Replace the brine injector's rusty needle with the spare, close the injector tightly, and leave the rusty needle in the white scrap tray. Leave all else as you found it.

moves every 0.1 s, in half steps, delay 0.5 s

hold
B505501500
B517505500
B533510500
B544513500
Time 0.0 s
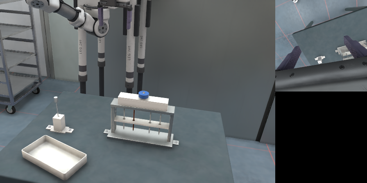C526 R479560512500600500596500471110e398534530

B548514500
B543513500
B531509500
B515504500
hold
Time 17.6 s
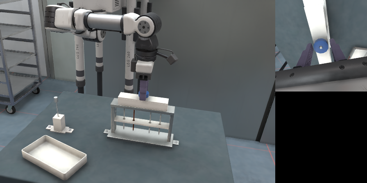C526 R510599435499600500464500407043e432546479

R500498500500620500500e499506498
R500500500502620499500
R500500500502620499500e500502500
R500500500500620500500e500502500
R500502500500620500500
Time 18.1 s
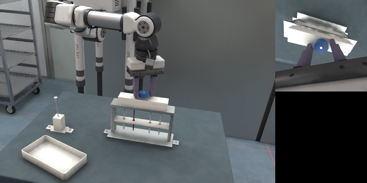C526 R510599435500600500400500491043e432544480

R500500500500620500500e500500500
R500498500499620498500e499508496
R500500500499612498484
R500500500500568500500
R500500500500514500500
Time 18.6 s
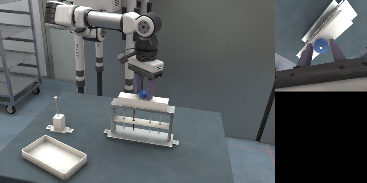C526 R510599435500600500449500586043e433543480

R500502500500452500500
R500500500500404500500
R500500500501384502500
R500500500501380502492
R500502500500380500500
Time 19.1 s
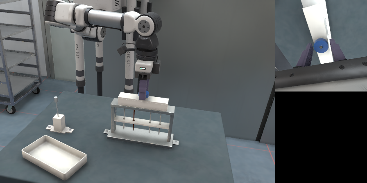C526 R510599435500600500519501598034e433543481

R500502500501380502500
R500502500499380503500
R500502500499378503500
R500502500499378503500
R500502500499380503500
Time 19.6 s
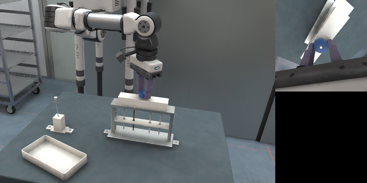C526 R510599435500600500427500568033e432548479

R500502500499380503500e501520496
R500502500499380503500
R500502500497380503500
R500502500496380501500
R500502500496380501500
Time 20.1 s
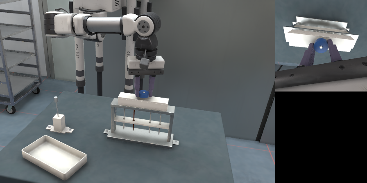C526 R510599435501600501407501464033e432553477

R500502500496380501500
R500500500496378501500e497490503
R500500500496378501500
R500502500498380501500
R500502500498380501500
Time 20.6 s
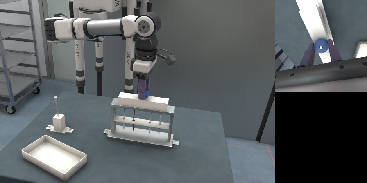C526 R510599435500600501491501400033e432557476

R500502500498380501500
R500500500498380501500e498496501
R500500500500380500500e496482506
R500498500500380500500
R500496500498380501500
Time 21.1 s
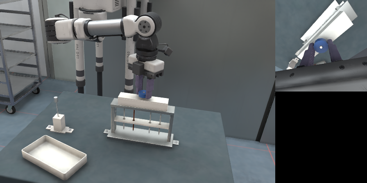C526 R510599435499600501586501449033e433558476

R500494500498388501500
R500494500500428500500
hold
hold
hold
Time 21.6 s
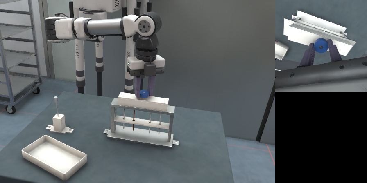C526 R510598435500600500584500555033e432557476

R500500500
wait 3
R500496500500502500510
R500494500500512500500
R500494500498552501500
R500496500500594500500
R500502500499616498500
R500502500499620498500
